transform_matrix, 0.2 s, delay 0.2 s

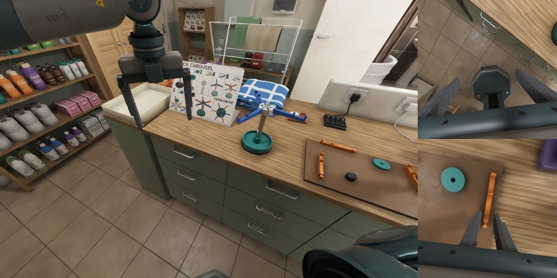R 199 -866 61, 0 0 -100, -69 -72 0, 28. L 522 -17 285, 0 0 -100, 0 -100 0, 128. Base. Camera 133 -28 541, 71 -22 -67, -30 -96 0
right matrix: 0.725 -0.689 -0.002 0.199 -0.689 -0.725 -0.002 -0.866 0.000 0.003 -1.000 0.061; gripper: 0.028
left matrix: 1.000 0.000 -0.001 0.522 0.000 -1.000 0.002 -0.017 -0.001 -0.002 -1.000 0.285; gripper: 0.128
base: 0.000 0.000 0.000

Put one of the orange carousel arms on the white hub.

right matrix: 0.725 -0.688 -0.002 0.201 -0.688 -0.725 -0.002 -0.866 0.000 0.003 -1.000 0.026
left matrix: 1.000 0.000 -0.001 0.522 0.000 -1.000 0.003 -0.017 -0.001 -0.003 -1.000 0.285
